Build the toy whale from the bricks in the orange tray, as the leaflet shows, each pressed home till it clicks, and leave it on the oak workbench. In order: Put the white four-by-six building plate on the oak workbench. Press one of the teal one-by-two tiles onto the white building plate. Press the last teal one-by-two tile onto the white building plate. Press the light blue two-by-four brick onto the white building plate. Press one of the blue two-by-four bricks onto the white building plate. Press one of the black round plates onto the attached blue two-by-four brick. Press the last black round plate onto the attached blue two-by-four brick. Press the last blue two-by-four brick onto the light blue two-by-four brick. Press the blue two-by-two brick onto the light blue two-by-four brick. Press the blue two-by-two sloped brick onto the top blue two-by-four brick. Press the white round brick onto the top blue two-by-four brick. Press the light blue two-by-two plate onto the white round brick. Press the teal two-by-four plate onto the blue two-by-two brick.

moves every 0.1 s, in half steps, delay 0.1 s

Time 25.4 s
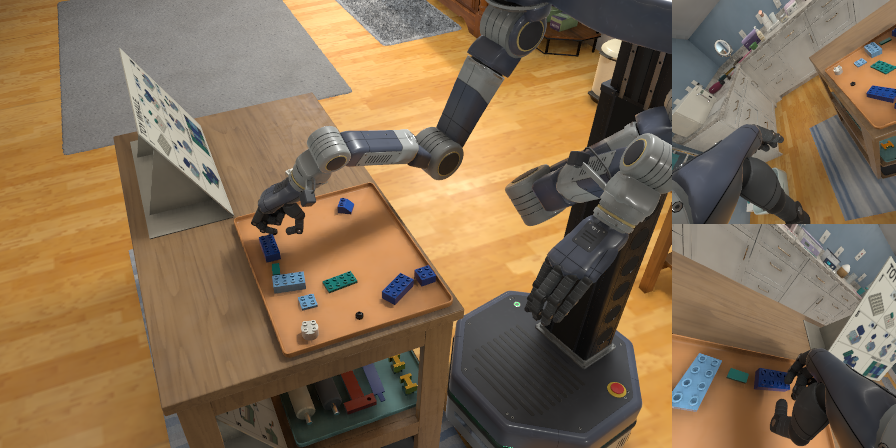C541 R462721490501600500401501516012t517528606i517566608m506544574r490540566l479539559e548700531 L580687414500600500585500552096t515512623i521394624m504394625r487393622l472396602e587688476

R493516430498520502500
R498524460498510502500
R500518484
hold
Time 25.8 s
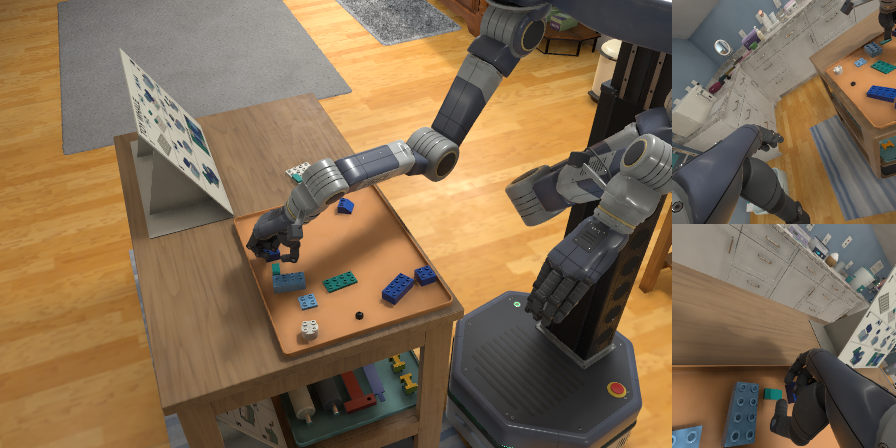C541 R460725477500600500404500528012t517528606i517566608m506544574r490540566l479539559e544693521 L580687414500600500585500552096t515512623i521394624m504394625r487393622l472396602e587688476

hold
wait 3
R502500502
R501500504
hold
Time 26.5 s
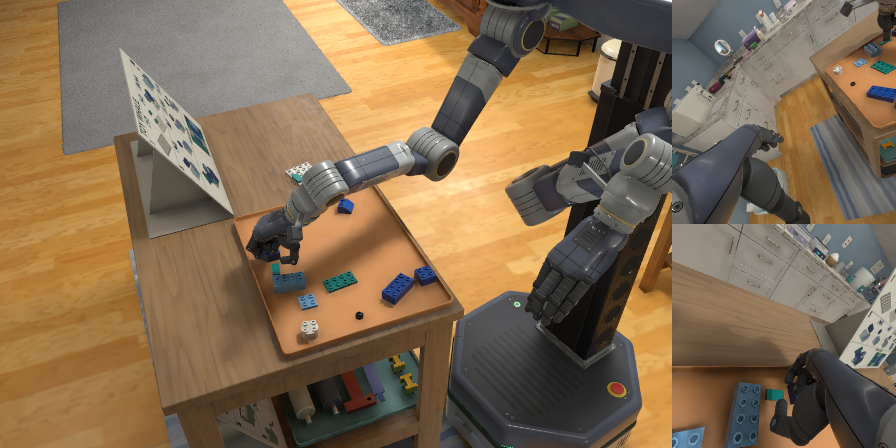C541 R460725477500600500404500528012t517528606i517566608m506544574r490540566l479539559e544693521 L580687414500600500585500552096t515512623i521394624m504394625r487393622l472396602e587688476

hold
hold
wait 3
R502512500
R502524498
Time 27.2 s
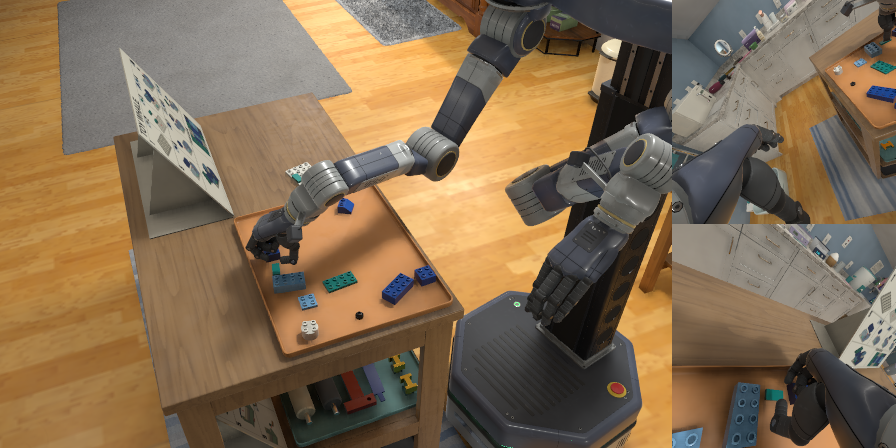C541 R460725477500600500404500528012t517528606i517566608m506544574r490540566l479539559e544693521 L580687414500600500585500552096t515512623i521394624m504394625r487393622l472396602e587688476

R502524498
R502518500
R502512502
R502508502
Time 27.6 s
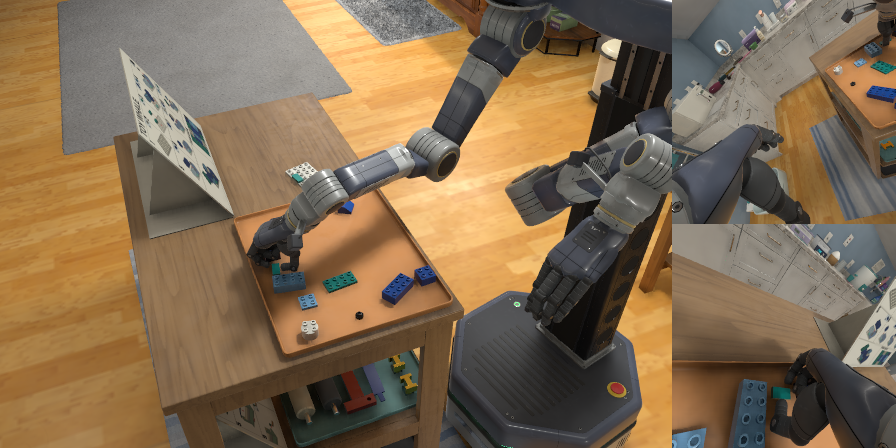C541 R460730477500600500404500528012t517528606i517566608m506544574r490540566l479539559e544694521 L580687414500600500585500552096t515512623i521394624m504394625r487393622l472396602e587688476

hold
Rr500500501
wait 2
Rt501505500i501495500
hold
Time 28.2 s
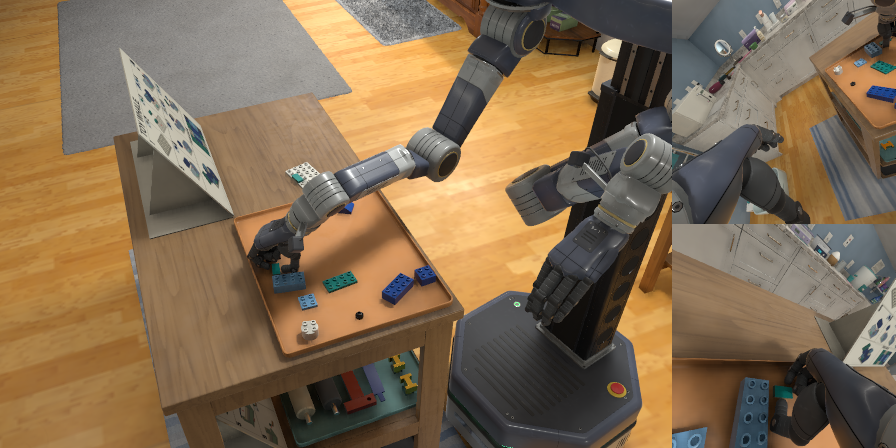C541 R460731477500600500404500528012t517528606i517566608m506544574r490540566l479539559e544694521 L580687414500600500585500552096t515512623i521394624m504394625r487393622l472396602e587688476

Ri501495500
Rt500502500i500495500
Ri500495500
Rt500497500i500499499
